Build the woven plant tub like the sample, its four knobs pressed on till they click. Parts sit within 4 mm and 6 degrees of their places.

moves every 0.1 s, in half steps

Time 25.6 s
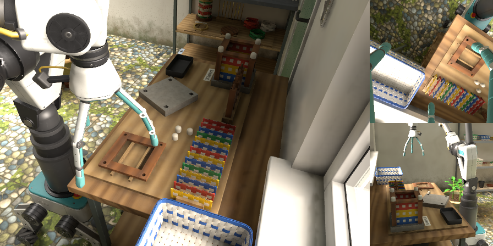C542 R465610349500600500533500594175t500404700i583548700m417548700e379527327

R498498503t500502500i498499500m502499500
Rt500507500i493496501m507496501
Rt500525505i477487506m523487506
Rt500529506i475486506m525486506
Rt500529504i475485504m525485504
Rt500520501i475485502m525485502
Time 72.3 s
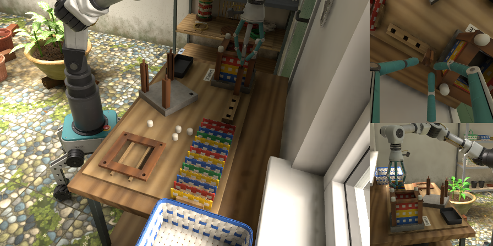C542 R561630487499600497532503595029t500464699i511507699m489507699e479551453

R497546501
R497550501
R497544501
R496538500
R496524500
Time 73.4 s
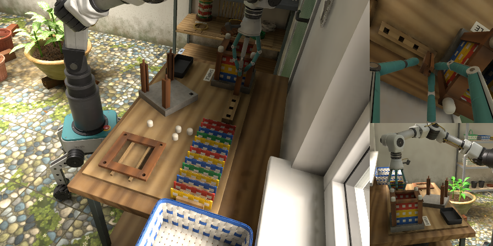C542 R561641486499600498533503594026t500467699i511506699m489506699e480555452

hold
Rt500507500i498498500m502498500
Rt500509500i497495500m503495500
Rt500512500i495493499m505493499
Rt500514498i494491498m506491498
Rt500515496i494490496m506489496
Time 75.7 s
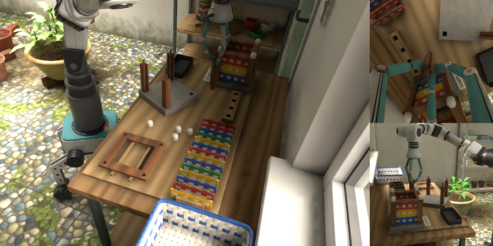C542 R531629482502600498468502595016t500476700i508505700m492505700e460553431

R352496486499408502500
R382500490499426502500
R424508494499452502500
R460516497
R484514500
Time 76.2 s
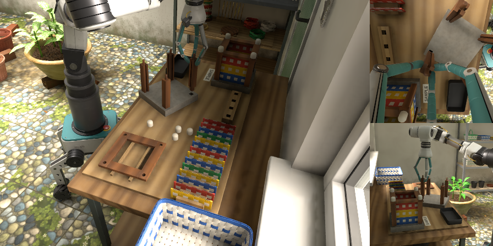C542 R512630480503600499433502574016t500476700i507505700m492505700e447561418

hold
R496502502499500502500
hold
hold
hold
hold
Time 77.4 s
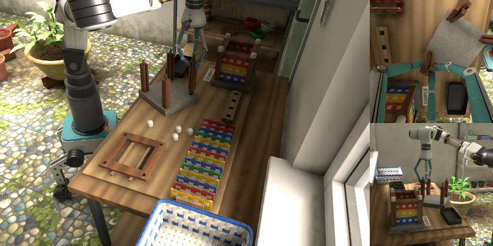C542 R512633480502600498433503574016t500476700i507505700m492505700e448562418

R497512501e501516494
R497512501e501516494
R499512502e503516495
R499512502
R499512502
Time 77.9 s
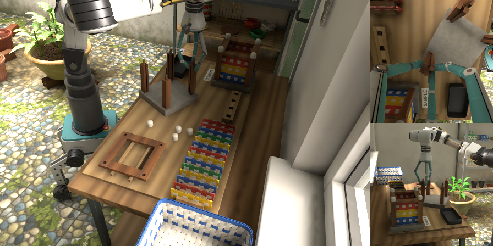C542 R512636480502600498433503574016t500476700i507505700m492505700e448564418

R499512502
R496512502
R496512502
R496510502
hold
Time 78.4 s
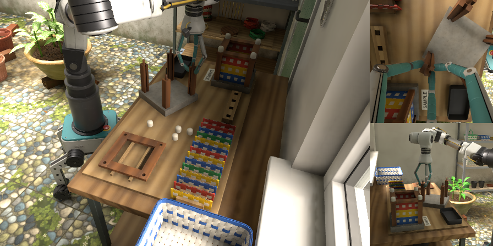C542 R512639480502600498433503574016t500476700i507505700m492505700e448564417

R497502501
hold
hold
Rt500483499i503502500m497502500
Rt500484499i505503500m495503500
Rt500483500i507505501m493505501
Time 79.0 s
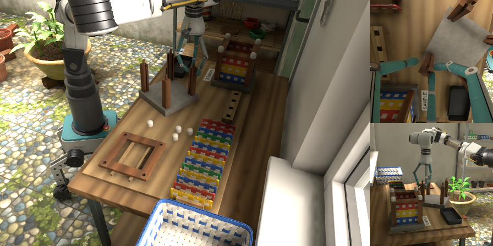C542 R512640480502600498433503574030t500461699i511507699m489507700e448565417

Ri503502500m497502500
Rt500502500i500499500m500499500
Rt500506500i498498500m502498500
Rt500506500
Rt500503500m501499500
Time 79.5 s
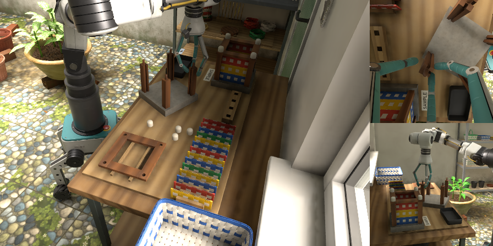C542 R512640480502600498433503574029t500464699i511507700m489507700e448565417

hold
Rt500501500
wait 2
R498498503
R495494504
R495480504
R496460502
R497434501500498500500
R500416496500492500500
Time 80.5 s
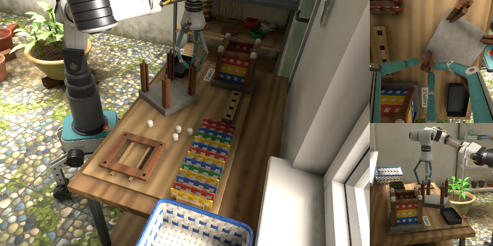C542 R512634480502600498433503574028t500464699i511507700m489507700e448563418

R509424470500468500500
R519446441499438502500e484520484
R530488411499410502500e484552472
R537524392499392502500
R539552384498384503500
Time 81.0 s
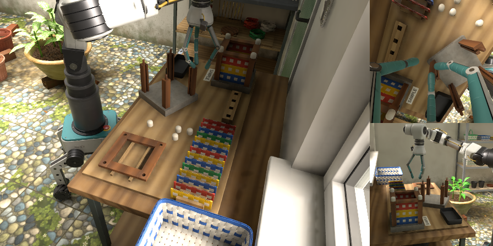C542 R517628466502600499406502534028t500464699i511507700m489507700e445567415

R539564381499380502500
R539570381497378501500
R539570381497378501500
R539572381497378501500
R538570383498378499500
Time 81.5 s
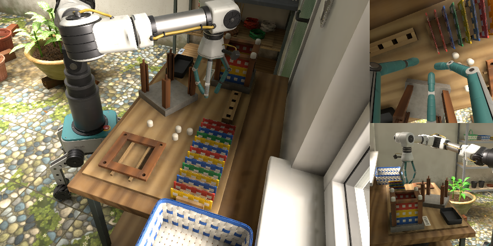C542 R526642442500600500411500455028t500464699i511507700m489507700e442577410

R537570384500380500500
R534566388500384500500e508528498
R530556404498400499500e511516502
R524544426498420499500e514512504
R514532453499448497500
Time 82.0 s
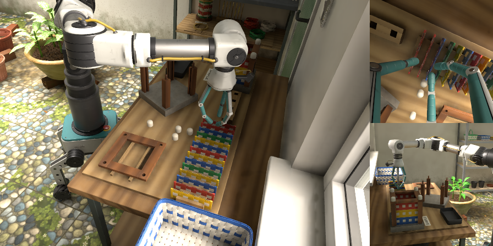C542 R532655423499600501460500408028t500464699i511507700m489507700e443582410

R506524478
R501516494
hold
hold
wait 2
Rt500506500
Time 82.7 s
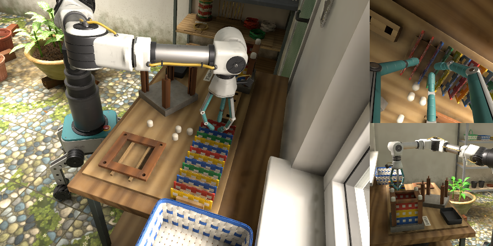C542 R533658421500600501468501405028t500464699i511507700m489507700e443583410

Rt500511500
Rt500512500
Rt500512500
Rt500512500
Rt500508497i488493495m512493495
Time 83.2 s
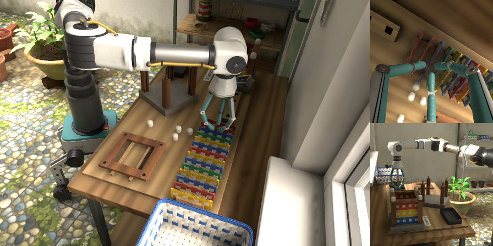C542 R533658421500600501468501405016t500482700i511507700m489507700e443583410

Rt500501500i500500499m500500499
Rt500503500i498498499m502499499
R497506501503500499500t500501502i506503502m494504502
R496520500508500498500
R496536500511502497500i503502501
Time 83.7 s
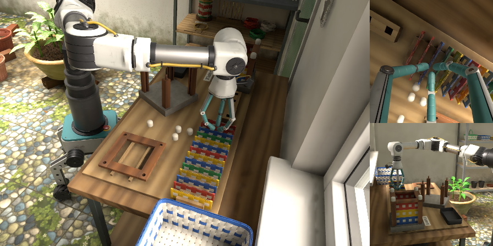C542 R533659421500600502468502405012t500487700i510505699m489506699e443583410

R496542500
R496536502
R496522502501500498500
R496508502
hold
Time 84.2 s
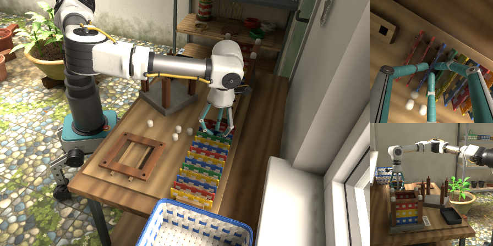C542 R533665421502600506467506406013t500487700i511506699m489507699e442586409

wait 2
Rt500506500i496498500m504498500
hold
Rt500506500i496498500m504498500
Rt500501499i501500500m504497500
Ri501500500m504497500
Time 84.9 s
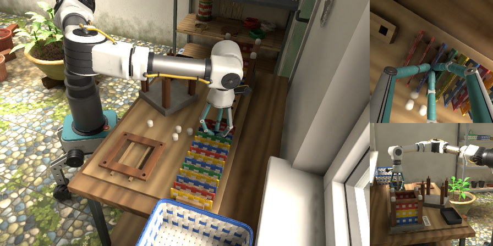C542 R533665421502600506467506406006t500490700i509506700m492505700e442586409

Rm505497500
Ri499499499m502498499
Rt500507498i492495497m507495496
Rt500513495i486492494m513491493
Rt500515494i484490493m516489492
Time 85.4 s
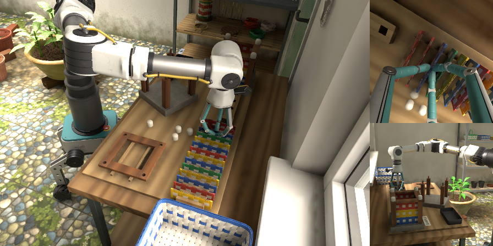C542 R533665421502600506467506406001t500492699i505504698m496504699e442586409

R496490502i487491494m515489493
R496478502
R496464502m514489493
R496452502
R492444509500496500500
